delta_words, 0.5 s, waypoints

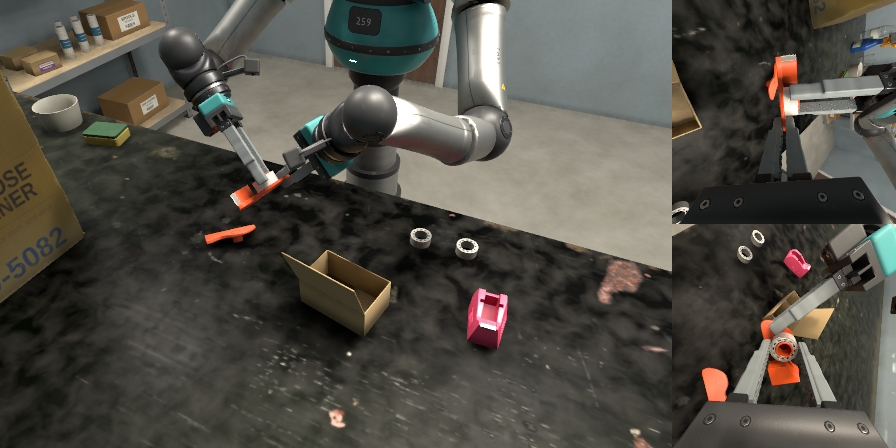R -125 433 607, 52 72 -46, -1 -54 -84, 39. L -88 441 614, -55 72 42, -55 -69 47, 4. Camera 623, -1 66 75, 100 1 0

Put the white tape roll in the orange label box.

R left 16 up 22 away 14 close 3 L right 0 close 4
